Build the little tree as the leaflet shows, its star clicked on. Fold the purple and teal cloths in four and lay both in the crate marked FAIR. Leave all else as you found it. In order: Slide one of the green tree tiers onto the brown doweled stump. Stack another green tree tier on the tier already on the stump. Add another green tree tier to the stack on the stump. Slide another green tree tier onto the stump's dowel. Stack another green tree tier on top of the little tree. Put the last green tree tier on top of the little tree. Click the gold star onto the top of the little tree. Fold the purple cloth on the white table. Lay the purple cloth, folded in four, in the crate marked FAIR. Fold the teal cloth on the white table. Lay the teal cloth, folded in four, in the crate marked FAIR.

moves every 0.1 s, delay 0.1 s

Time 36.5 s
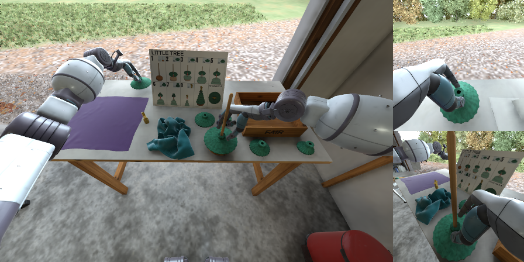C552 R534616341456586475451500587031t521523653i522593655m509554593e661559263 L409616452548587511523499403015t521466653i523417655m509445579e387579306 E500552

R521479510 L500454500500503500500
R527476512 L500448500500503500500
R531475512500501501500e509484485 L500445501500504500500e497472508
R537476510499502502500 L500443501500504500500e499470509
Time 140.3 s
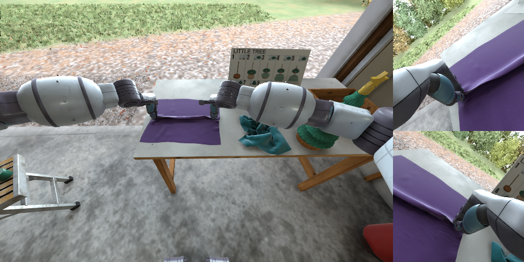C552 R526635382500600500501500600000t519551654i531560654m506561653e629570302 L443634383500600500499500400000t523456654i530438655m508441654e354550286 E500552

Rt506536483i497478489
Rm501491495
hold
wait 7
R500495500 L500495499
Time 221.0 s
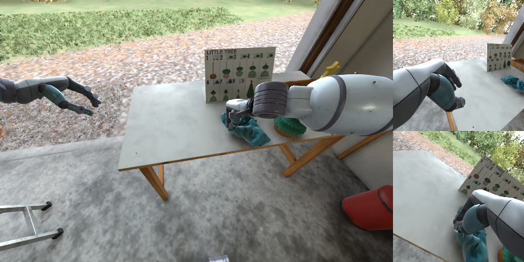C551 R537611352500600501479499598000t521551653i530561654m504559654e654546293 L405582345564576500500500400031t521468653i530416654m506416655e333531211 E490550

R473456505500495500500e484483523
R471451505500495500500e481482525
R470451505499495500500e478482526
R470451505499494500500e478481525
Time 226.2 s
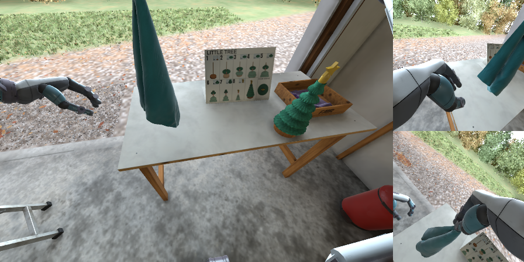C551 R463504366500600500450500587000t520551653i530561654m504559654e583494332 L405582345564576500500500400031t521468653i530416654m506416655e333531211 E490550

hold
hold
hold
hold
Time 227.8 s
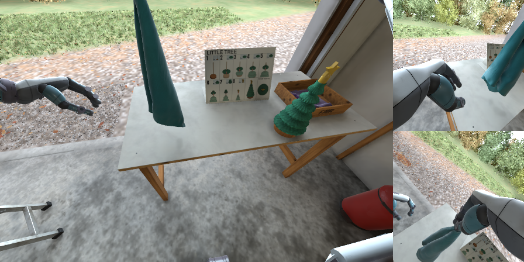C551 R463504366500600500450500587000t520551653i530561654m504559654e583494332 L405582345564576500500500400031t521468653i530416654m506416655e333531211 E490550

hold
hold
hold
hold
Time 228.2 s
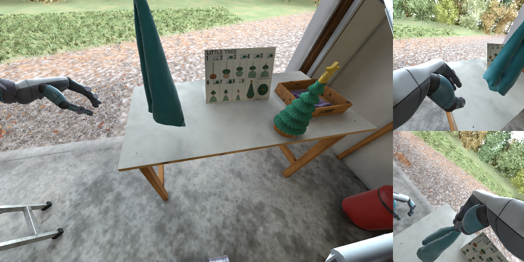C551 R463504366500600500450500587000t520551653i530561654m504559654e583494332 L405582345564576500500500400031t521468653i530416654m506416655e333531211 E490550

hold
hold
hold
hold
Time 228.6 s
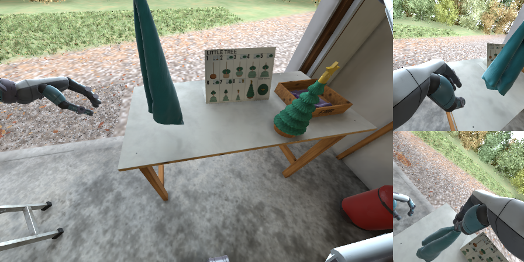C551 R463504366500600500450500587000t520551653i530561654m504559654e583494332 L405582345564576500500500400031t521468653i530416654m506416655e333531211 E490550

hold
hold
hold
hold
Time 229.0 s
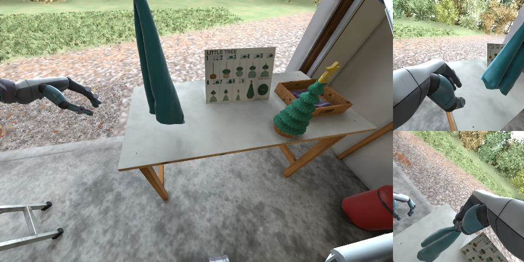C551 R463504366500600500450500587000t520551653i530561654m504559654e583494332 L405582345564576500500500400031t521468653i530416654m506416655e333531211 E490550

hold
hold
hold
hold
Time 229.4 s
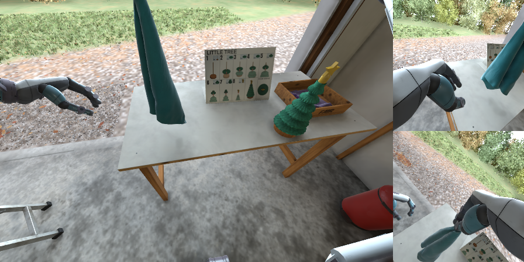C551 R463504366500600500450500587000t520551653i530561654m504559654e583494332 L405582345564576500500500400031t521468653i530416654m506416655e333531211 E490550

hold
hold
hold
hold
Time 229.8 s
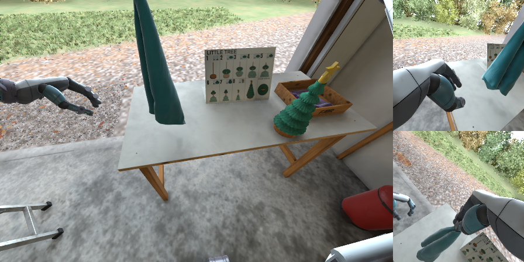C551 R463504366500600500450500587000t520551653i530561654m504559654e583494332 L405582345564576500500500400031t521468653i530416654m506416655e333531211 E490550

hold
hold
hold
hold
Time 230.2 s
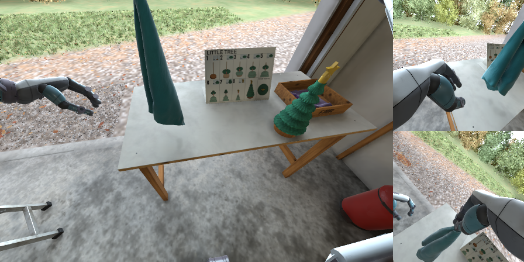C551 R463504366500600500450500587000t520551653i530561654m504559654e583494332 L405582345564576500500500400031t521468653i530416654m506416655e333531211 E490550

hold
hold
R500498500500498500500 L503504504500499498500t500502500i500498500m500498500
R501496500500495500500 L507508508501498495500t500505500i500496500m500496500
R501493500500492500500 L512513513501496492500t500504500
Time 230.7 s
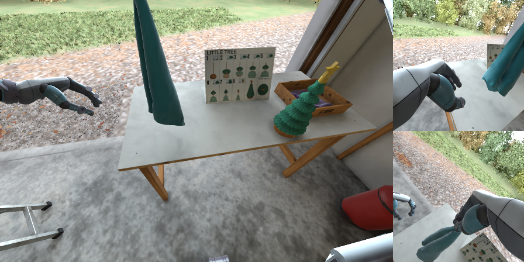C551 R463503366500600500446500584000t520551653i530561654m504559654e583494332 L407584348568574502501501400037t521471653i530413654m506413655e333531212 E490550

R502492500500490500500 L515516517502496489500
R502490499500488500500 L519519521502495486500
R502489500500487500500 L520522523502494485500
R501489500500487500500 L520522522502494485500
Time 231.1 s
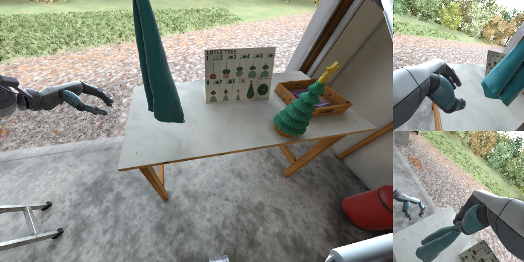C551 R464500365500600500435500576000t520551653i530561654m504559654e584495332 L414590355578562507508502400039t521472653i530412654m506412655e334535220 E490550

R502491500500489500500 L518519520502494487500e503518520
R502492499500490500500e501500500 L516518518502495488500e503522518
R502492499500490500500e502499499 L515516517502495489500
R501491499500491500500 L515516516502495489500
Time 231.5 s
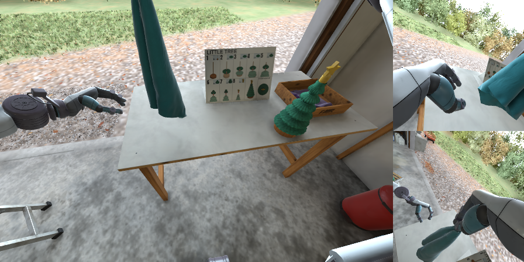C551 R465496365500600500423500564000t520551653i530561654m504559654e584496332 L422597364588546515516502401039t521472653i530412654m506412655e335543228 E490550

R501493499500491500500 L515515515502495489500
R501493500500491500500 L514515515502496490500
R501492500500491500500 L515515515502496490500
R501492500500491500500 L516514516502496490500
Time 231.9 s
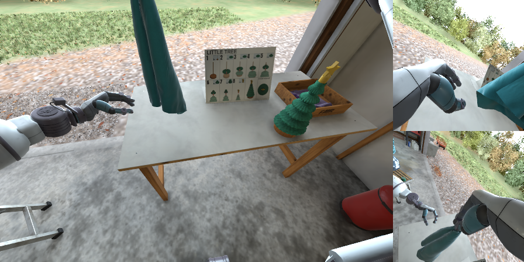C551 R465493365500600500416500555000t520551653i530561654m504559654e583496332 L428602370592534520520502402039t521472653i530412654m506412655e338558232 E490550

R502491500500489500500 L519515517501496489500
R502490500500487500500 L523515518502496489500e518554509
R502490500500486500500 L524514517501496491500e520552508
R502491500500486500500 L522511513501496493500
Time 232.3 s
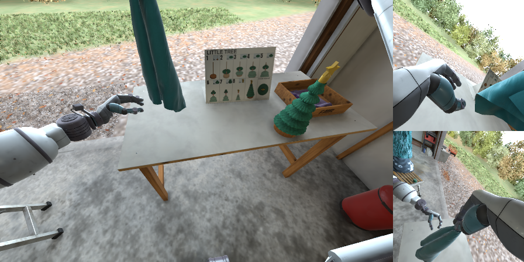C551 R466489365500600500407500538000t520551653i530561654m504559654e581498333 L437608377595520526526500403039t521472653i530412654m506412655e344578236 E490550

R502492499500487500500 L517504509
R502494499499487500500 L514502505
R502495500500487500500 L509499503
R502496500500487500500
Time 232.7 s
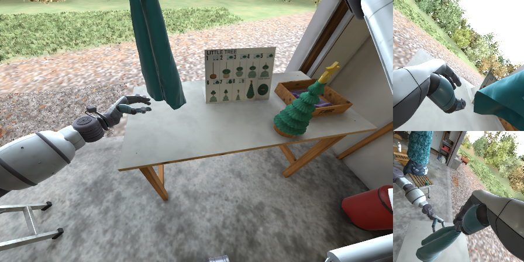C551 R466487365500600500402500522000t520551653i530561654m504559654e578499335 L442609380595518527528500404039t521472653i530412654m506412655e348584239 E490550

R502496500500487500500
R502496499500487500500
R502496499500488500500e493500501
R502496500500488500500e492499501
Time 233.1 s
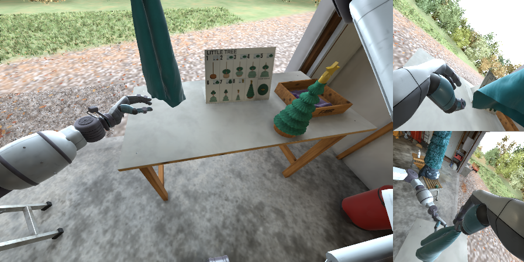C551 R467485364500600500400500502000t520551653i530561654m504559654e575500335 L442609379595518527528500404039t521472653i530412654m506412655e348584238 E490550

R502496500500487500500e491499501
R501496499500487500500
R501496500500488499500m503491495
R501496500500488499500
